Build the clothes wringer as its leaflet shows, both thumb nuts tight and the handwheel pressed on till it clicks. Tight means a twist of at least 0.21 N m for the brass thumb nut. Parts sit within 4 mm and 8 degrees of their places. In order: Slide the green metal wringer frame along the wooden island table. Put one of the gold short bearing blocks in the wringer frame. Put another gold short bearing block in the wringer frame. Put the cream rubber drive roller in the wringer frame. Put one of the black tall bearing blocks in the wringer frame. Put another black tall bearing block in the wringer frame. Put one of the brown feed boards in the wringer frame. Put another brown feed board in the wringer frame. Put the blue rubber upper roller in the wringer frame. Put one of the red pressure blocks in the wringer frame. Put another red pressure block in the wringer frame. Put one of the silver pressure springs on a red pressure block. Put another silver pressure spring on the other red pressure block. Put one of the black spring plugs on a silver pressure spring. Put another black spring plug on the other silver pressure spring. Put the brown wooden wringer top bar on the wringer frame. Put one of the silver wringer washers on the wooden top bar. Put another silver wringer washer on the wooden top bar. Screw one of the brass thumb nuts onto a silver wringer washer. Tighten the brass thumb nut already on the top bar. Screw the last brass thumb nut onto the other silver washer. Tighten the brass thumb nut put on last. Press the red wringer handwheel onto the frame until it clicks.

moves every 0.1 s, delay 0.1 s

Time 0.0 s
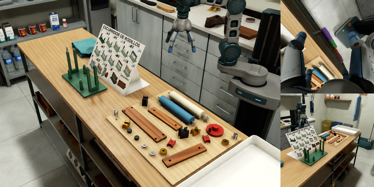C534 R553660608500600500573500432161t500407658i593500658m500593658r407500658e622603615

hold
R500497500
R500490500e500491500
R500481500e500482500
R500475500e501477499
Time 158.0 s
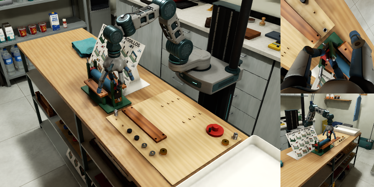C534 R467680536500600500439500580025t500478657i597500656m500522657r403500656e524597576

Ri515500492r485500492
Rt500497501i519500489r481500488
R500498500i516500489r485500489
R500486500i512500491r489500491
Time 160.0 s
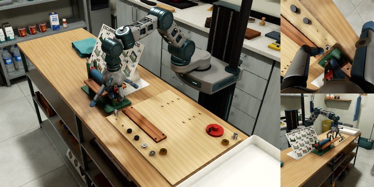C534 R467686515500600501440499580038t500472658i624500638m500528657r376500638e520606561

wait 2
R499509502t500502499m500497499r501500501
R498518504t500505498i498500502m500493498r502500502
R498521503499500500500t500502500i500500499m500498500r500500501
R500520501t500503499i499500501m500495498r502500502
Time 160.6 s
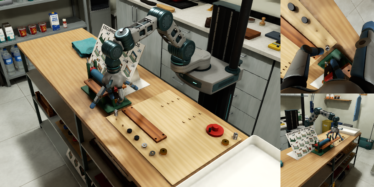C534 R467690516500600501439499580033t500474657i623500639m500526656r377500638e520606561

R501520501t500498501i501500499m500503501r499500499
R500520500
R499520500
R500519500
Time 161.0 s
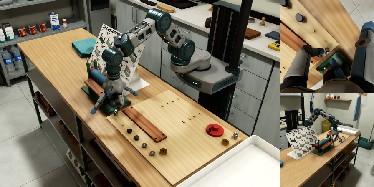C534 R467699516500600500439500580032t500474657i623500639m500525656r377500639e518608560

R501517500
R500513500
R500508500
hold
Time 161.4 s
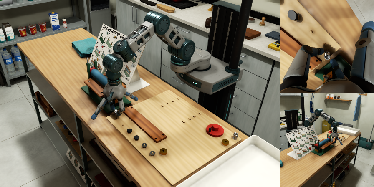C534 R467706516500600500439500580034t500474657i624500638m500527657r376500638e516610559

hold
hold
Rt500510500m500490500
Rt500502499m500497499r501500501
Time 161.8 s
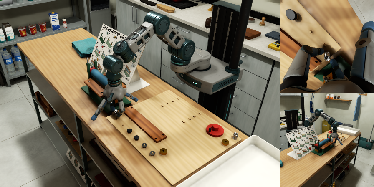C534 R467707516500600500439500580034t500474657i624500638m500527657r376500638e516610559

Rt500503500m500497500r500500501
Rt500504500m500496500
Rt500504501m500497501
Rt500504500m500496500
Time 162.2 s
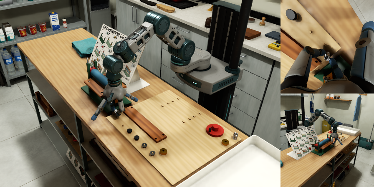C534 R467707516500600500439500580021t500481657i624500638m500520657r376500638e516610559

Rm500499500
Rt500505498i499500501m500494497r501500501
Rt500507496i495500504m500490495r505500504
Rt500507496i493500506m500488494r507500506
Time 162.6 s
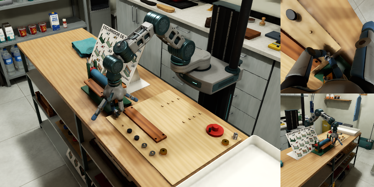C534 R467707516500600500439500580016t500484657i623500639m500518657r377500639e516610559

Ri493500506r507500506
Ri493500505r507500505
Ri493500505r507500505
Ri493500505r507500505
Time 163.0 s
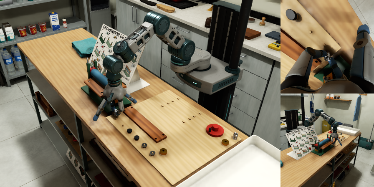C534 R467707516500600500439500580014t500484656i614500646m500517656r386500646e516610559

Ri493500505r507500505
R500492500i493500505r507500505
R500478500
R499461502i498500501r502500501
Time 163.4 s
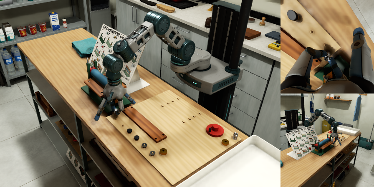C534 R467704516500600500439500580014t500484656i606500652m500517656r394500652e516610559

R498447504i502500498r498500498
R496438508500499501500
R494435512499498502500i498500501r502500501
R489439521497498504500i494500503r506500503
